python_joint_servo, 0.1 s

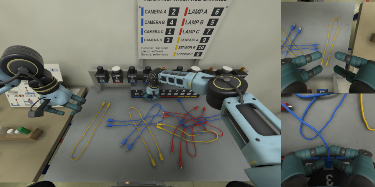R joints 90 13 -112 60 -77 67 132, 581 -71 39, 3 6 -100, -4 100 6, 5, tips 19 -11 107, 19 10 108, -19 15 109, -19 -14 107. L joints 87 80 -66 131 -77 106 142, 349 288 235, -1 0 -100, 0 100 0, 25, tips 19 21 109, 19 -21 109, -19 -21 109, -19 21 109. Torso joints 734. Base. Head 0 47. Camera 138 2 574, 68 0 -73, 0 -100 0
right.servo_j([1.579, 0.225, -1.957, 1.045, -1.346, 1.172, 2.306])
right.gripper.move(0.005)
right.move_thumb(0.019, -0.011, 0.107)
right.move_index(0.019, 0.010, 0.108)
right.move_middle(-0.019, 0.015, 0.109)
right.move_ring(-0.019, -0.014, 0.107)
left.servo_j([1.512, 1.390, -1.159, 2.278, -1.339, 1.847, 2.487])
left.gripper.move(0.025)
left.move_thumb(0.019, 0.021, 0.109)
left.move_index(0.019, -0.021, 0.109)
left.move_middle(-0.019, -0.021, 0.109)
left.move_ring(-0.019, 0.021, 0.109)
torso.move(0.734)
base.move(0.000, 0.000, 0.000)
head.move(0.000, 0.815)

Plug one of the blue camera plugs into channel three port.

right.servo_j([1.701, 0.426, -1.975, 1.322, -1.353, 1.204, 2.487])
right.gripper.move(0.028)
right.move_thumb(0.019, -0.022, 0.109)
right.move_index(0.019, 0.022, 0.109)
right.move_middle(-0.019, 0.022, 0.109)
right.move_ring(-0.019, -0.022, 0.109)
left.servo_j([1.514, 1.391, -1.157, 2.286, -1.336, 1.847, 2.493])
left.gripper.move(0.026)
left.move_ring(-0.019, 0.020, 0.109)
